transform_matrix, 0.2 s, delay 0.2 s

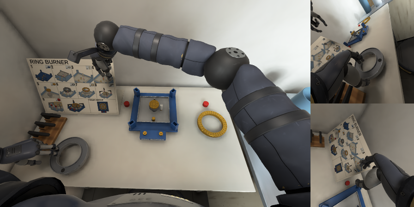R 527 257 284, 1 0 -100, 66 75 0, 44, tips 15 17 124, 23 76 125, 6 76 125, -10 40 66, -22 39 59. L 222 465 86, 11 -14 -98, -55 81 -18, 60, tips 15 -9 124, 24 -84 125, 6 -84 125, -10 -40 66, -21 -39 60. Base. Head 6 54. Camera 122 8 672, 58 6 -81, 10 -100 0
right matrix: -0.749 0.663 0.007 0.527 0.663 0.749 0.000 0.257 -0.006 0.004 -1.000 0.284; gripper: 0.044; thumb: 0.015 0.017 0.124; index: 0.023 0.076 0.125; middle: 0.006 0.076 0.125; ring: -0.010 0.040 0.066; little: -0.022 0.039 0.059
left matrix: -0.827 -0.552 0.110 0.222 -0.562 0.814 -0.145 0.465 -0.009 -0.181 -0.983 0.086; gripper: 0.060; thumb: 0.015 -0.009 0.124; index: 0.024 -0.084 0.125; middle: 0.006 -0.084 0.125; ring: -0.010 -0.040 0.066; little: -0.021 -0.039 0.060
base: 0.000 0.000 0.000
head: 0.099 0.950

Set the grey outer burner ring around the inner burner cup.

right matrix: -0.749 0.663 0.007 0.528 0.663 0.749 -0.001 0.257 -0.006 0.004 -1.000 0.284; thumb: 0.015 0.017 0.125; index: 0.023 0.076 0.126; ring: -0.010 0.041 0.066; little: -0.021 0.039 0.059
left matrix: -0.831 -0.548 0.098 0.216 -0.557 0.817 -0.147 0.468 0.001 -0.177 -0.984 0.078; gripper: 0.061; thumb: 0.015 -0.008 0.124; ring: -0.010 -0.041 0.066
head: 0.098 0.950
